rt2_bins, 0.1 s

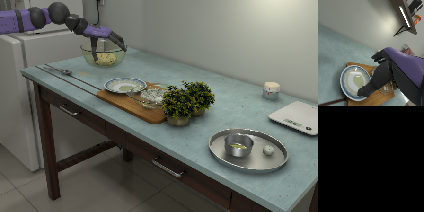R -198 -458 923, -14 -31 -94, -53 -78 34, 93, tips 15 -10 122, 21 104 119, 4 105 123, -13 106 120, -28 101 98. Base. Camera -1180 336 1272, 61 -68 -42, -73 -68 3

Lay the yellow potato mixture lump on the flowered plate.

0 128 128 128 128 128 128 0 128 128 128 128 128 128 128 128 128 128 128 128 128 128 128 143 128 128
